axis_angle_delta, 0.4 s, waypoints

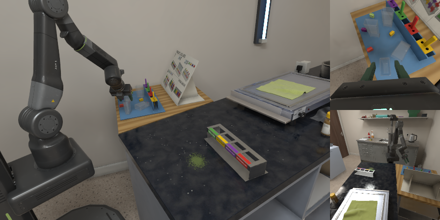R 512 149 903, 43 42 -80, 70 -71 0, 54. Base. Camera 4 -862 1366, 55 70 -45, 76 -64 -8

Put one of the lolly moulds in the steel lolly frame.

position: 0.1 0.0 -1.7; rotation: 0.76 0.09 0.65 0.7
base: 0.0 0.0 0.0
